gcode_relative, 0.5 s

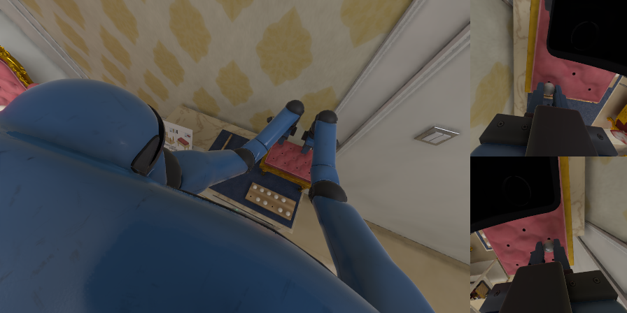R 654 -33 237, -1 0 -100, 99 14 -1, 22. L 638 94 238, 0 0 -100, -99 -14 0, 22. Base. Camera 97 14 941, 39 29 -87, 57 -82 -1

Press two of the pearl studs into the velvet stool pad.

T1 G91 G1 X0.6 Y0.1 Z-0.1 A0.0 B0.0 C0.0 S0.4
T2 G91 G1 X1.2 Y0.0 Z-0.4 A0.0 B0.0 C0.0 S0.4
